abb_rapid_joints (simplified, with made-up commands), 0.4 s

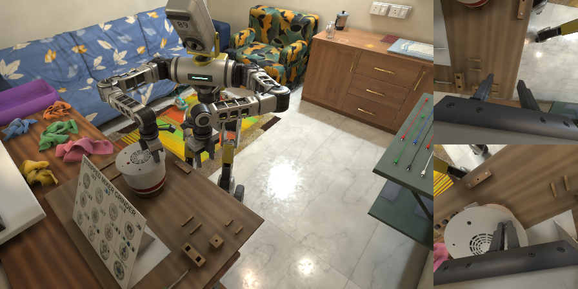R joints 95 24 -90 85 -86 93 107, 485 -86 216, -1 -1 -100, 72 70 -1, 7. L joints 101 30 -94 88 -80 92 113, 480 120 244, 0 0 -100, -82 58 0, 51. Torso joints 397. Base. Camera 1122 347 927, -72 -20 -67, -24 97 -3
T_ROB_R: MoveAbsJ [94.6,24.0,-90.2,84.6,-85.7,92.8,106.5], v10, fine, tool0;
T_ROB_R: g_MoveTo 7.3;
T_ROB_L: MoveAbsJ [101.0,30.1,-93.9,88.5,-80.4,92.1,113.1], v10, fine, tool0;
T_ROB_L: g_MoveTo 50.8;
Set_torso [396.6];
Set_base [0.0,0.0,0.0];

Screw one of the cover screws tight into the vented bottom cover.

T_ROB_R: MoveAbsJ [94.6,24.2,-90.3,84.8,-85.6,92.4,118.9], v10, fine, tool0;
T_ROB_R: g_MoveTo 0.3;
T_ROB_L: MoveAbsJ [101.0,30.1,-93.9,88.4,-80.4,92.1,113.1], v10, fine, tool0;
Set_base [0.0,0.1,0.0];
